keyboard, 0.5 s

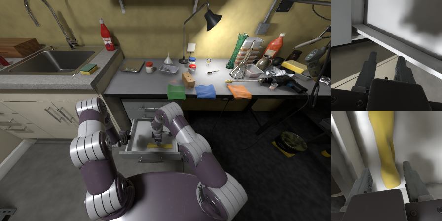R -53 819 410, 0 100 0, 0 0 100, 54. L -289 770 436, 0 76 65, 0 65 -76, 34. Base. Head 0 48. Camera 1291, 0 74 67, 100 0 0

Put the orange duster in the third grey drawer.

R> d19 r35 w2 q15
